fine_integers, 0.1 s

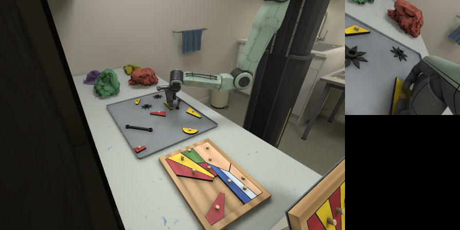R 432 -337 13, -1 -3 -100, -35 -94 4, 9, tips 22 36 128, 24 77 131, 8 52 89, -13 48 80. Base. Camera 940 547 566, -44 -73 -53, -85 52 -2
43169,-33671,1313,30570,-5529,-47,927,2230,3637,12826,2388,7718,13067,787,5229,8940,-1319,4822,7958,0,0,0

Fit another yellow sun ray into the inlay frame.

43180,-33685,1127,30567,-5522,-25,924,2234,3555,12828,2404,7767,12998,787,5230,8906,-1317,4821,7969,6,0,3
